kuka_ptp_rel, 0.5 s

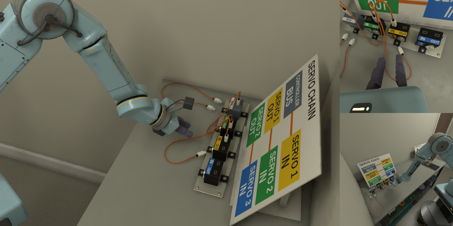R joints 15 46 -4 113 -162 32 -20, 623 -224 93, 60 -44 -67, -57 -82 3, 25. Torso joints 541. Camera 96 -732 855, 49 54 -69, 74 -68 -1

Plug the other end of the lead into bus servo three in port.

PTP_REL {A1 26.73, A2 4.51, A3 28.37, A4 2.73, A5 -1.52, A6 6.48, A7 -26.46}
SET_torso({t1 1.1})
